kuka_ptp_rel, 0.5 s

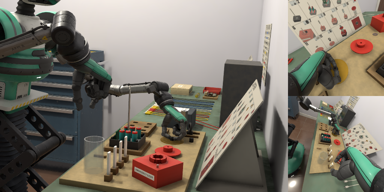R joints 42 72 -15 93 110 -93 -43, 448 -366 234, -15 8 -98, 48 88 0, 13, tips 15 27 124, 15 67 126, 7 43 74, -10 40 66, -22 39 59. L joints 41 21 -31 82 44 -61 14, 604 84 19, -9 -32 -94, -96 28 -1, 4, tips 18 -32 106, 18 -60 108, 6 -43 70, -9 -40 62, -21 -40 56. Torso joints 223. Base. Camera 800 -1215 438, -23 95 -19, 97 24 4

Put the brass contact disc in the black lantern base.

L: PTP_REL {A1 3.49, A2 0.91, A3 1.27, A4 4.97, A5 0.69, A6 -7.16, A7 3.50}
L: GRIP(0.0)
L: SET_thumb({thumb_x 0.9, thumb_y -1.1, thumb_z -0.4})
L: SET_middle({middle_x 0.1, middle_y 0.0, middle_z -3.3})
L: SET_ring({ring_x -0.4, ring_y -0.4, ring_z -3.7})
L: SET_little({little_x -0.4, little_y -0.2, little_z -3.4})
